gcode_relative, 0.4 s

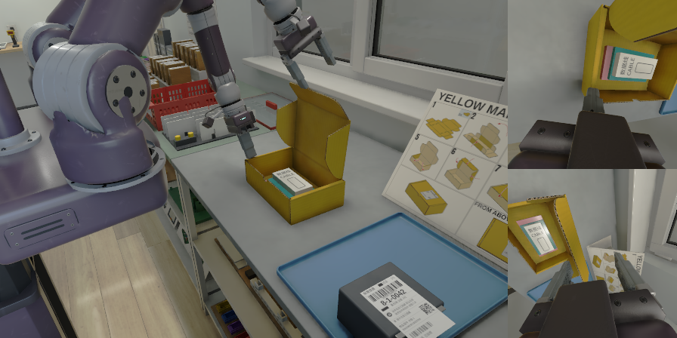R 590 1 1105, 46 -18 -87, 87 -10 48, 80. L 469 141 870, 14 -31 -94, -16 -94 29, 0. Base. Camera -6 -657 1323, 46 75 -48, 84 -55 -6

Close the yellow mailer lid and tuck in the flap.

T1 G91 G1 X25.9 Y-2.7 Z-4.2 A1.1 B2.7 C0.5 S80.0
